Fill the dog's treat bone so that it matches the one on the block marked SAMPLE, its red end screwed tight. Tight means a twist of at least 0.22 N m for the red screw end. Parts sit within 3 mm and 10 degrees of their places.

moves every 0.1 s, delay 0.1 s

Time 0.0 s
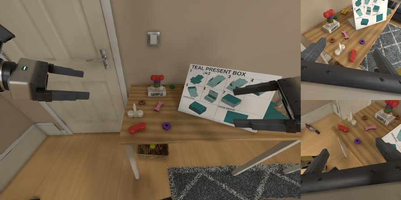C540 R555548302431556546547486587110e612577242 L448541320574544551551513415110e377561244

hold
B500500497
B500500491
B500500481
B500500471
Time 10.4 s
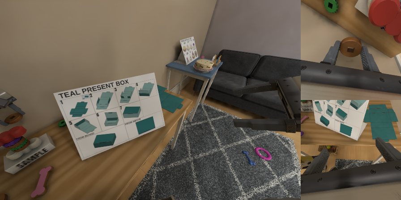C540 R555548302431556546547486587110e612577242 L354581320484596521465514407048e372548241

L517466463502485498500
L526482457499484497500
L533496455497485497500
L537506455496485496500
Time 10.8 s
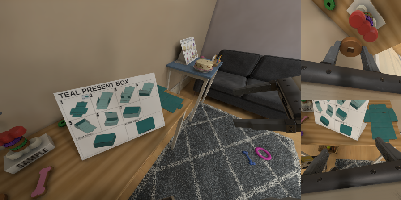C540 R555548302431556546547486587110e612577242 L362569304481596520486517403048e369541227

L539511455495485496500
L538516456494484496500
L536520459493482496500
L531523463494481496500
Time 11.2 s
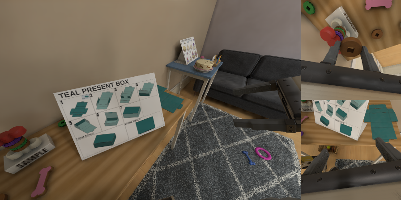C540 R555548302431556546547486587110e612577242 L377573285482598509509511401048e369533213

L526525468494481497500
L521527473495480498500
L517528478495480499500
L511522484496485499500
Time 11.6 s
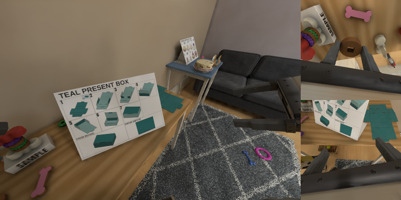C540 R555548302431556546547486587110e612577242 L388584273484599497538503407048e370529208

L505511492498493499500
hold
L500500500500500500500
hold
B499500504
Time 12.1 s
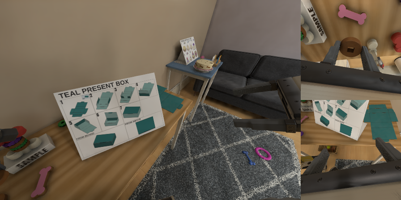C540 R555548302431556546547486587110e612577242 L390588270485599492547500412048e370529207

B499500516
L500499500 B500500534
R499500500 L500500499 B500500550
R499500501 B500500561
